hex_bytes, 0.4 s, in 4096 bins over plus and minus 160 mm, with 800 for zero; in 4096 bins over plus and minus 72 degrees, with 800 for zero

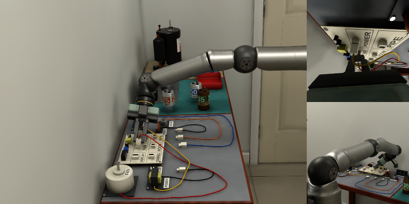R -105 656 1155, -20 68 -70, 98 19 -9, 16. Camera 700, -3 41 91, 100 8 0

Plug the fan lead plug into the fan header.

7D87E97A37FD804805B46
